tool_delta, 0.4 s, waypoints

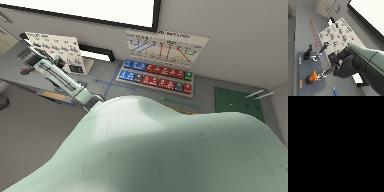R -571 549 435, 1 100 3, -52 -2 86, 0, tips 9 43 149, 32 66 150, 8 54 84, -14 50 75. Base. Camera 1641, 0 91 41, 100 0 0

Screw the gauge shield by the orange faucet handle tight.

R500500500t513504498i492498498m500500499r500500499 B500500499
